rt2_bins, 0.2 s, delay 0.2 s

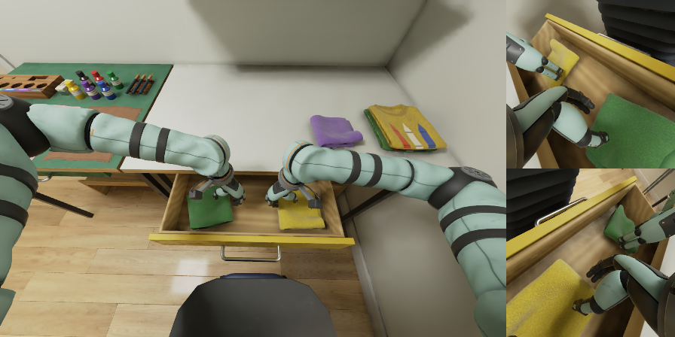R 408 -97 735, 0 -44 -90, 0 90 -44, 45, tips 12 11 105, 18 68 105, 4 68 105. L 417 85 733, 0 43 -90, 10 90 43, 46, tips 13 -10 104, 18 -68 105, 3 -68 105. Base. Head 0 41. Camera 219 0 1225, 54 0 -84, 0 -100 0

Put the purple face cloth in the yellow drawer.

0 130 124 148 135 128 128 113 128 128 128 128 128 128 128 128 128 127 132 140 123 127 129 110 128 128 128 128 128 128 128 128 128 128 128 128 128 128
